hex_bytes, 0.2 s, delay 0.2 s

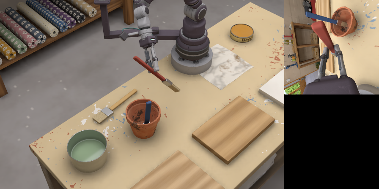R 8 899 970, 18 65 -74, -64 65 41, 16. Camera 1102, -2 73 68, 100 3 0

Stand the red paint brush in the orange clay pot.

8E981283076A8A1522FFE
